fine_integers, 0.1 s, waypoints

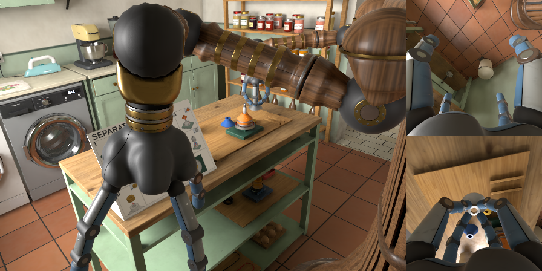R 582 -561 918, 0 -1 -100, -23 97 -1, 24, tips 0 -22 179, 22 0 179, 0 22 178, -24 0 179. L 373 636 1157, 13 7 -99, -30 -95 -10, 195, tips 0 110 179, 110 0 179, 0 -110 179, -110 0 179. Base. Camera 119 910 1491, 42 -79 -44, -89 -45 -6
58232,-56145,91762,-3698,31164,-114,2435,0,-2159,17882,2246,28,17887,-23,2237,17845,-2379,31,17893,37317,63565,115660,-30135,4694,-1798,19540,0,10977,17882,10982,0,17879,0,-10982,17879,-10984,0,17878,0,0,0

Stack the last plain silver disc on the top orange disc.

58048,-51014,96732,-3774,31194,-42,966,0,-1296,17420,890,31,17230,-24,982,17193,-924,32,17144,37361,63567,115703,-30144,4695,-1813,19540,0,10979,17881,10986,0,17877,0,-10986,17877,-10986,0,17877,-2,6,-4
